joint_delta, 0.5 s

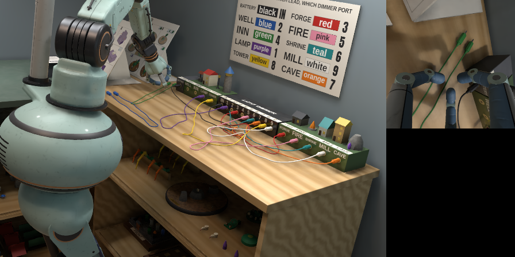R joints -48 59 72 124 -25 -42, 542 503 28, 55 15 -82, 64 -71 29, 26, tips 0 -20 133, 19 11 133, -18 11 133. Torso joints 311. Base. Camera -437 -1158 539, 54 77 -34, 84 -54 11

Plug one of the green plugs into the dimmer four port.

R504528478485507512486t500506500i494496500m506496500
